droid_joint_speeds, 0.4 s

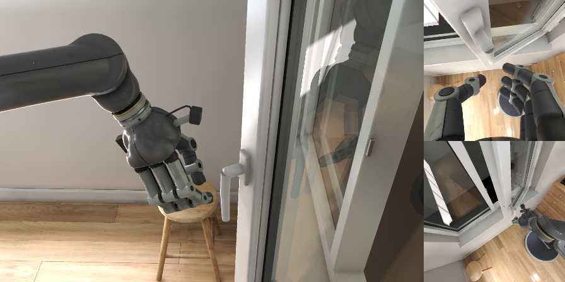R joints 66 -11 15 109 -40 72 126, 290 -409 1434, -4 -50 -87, -99 16 -4, 32, tips 0 -30 174, 30 25 177, 0 25 177, -30 25 177. Torso joints 919. Camera -310 -460 2012, 79 2 -62, 3 -100 0

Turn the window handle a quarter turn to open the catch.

[-0.04, -0.03, -0.08, 0.17, 0.08, -0.36, -0.23, 0.76, 0.000, 0.003, 0.003, 0.000, 0.003, 0.000, 0.000, 0.003, 0.000, 0.000, 0.003, 0.000, 0.000]
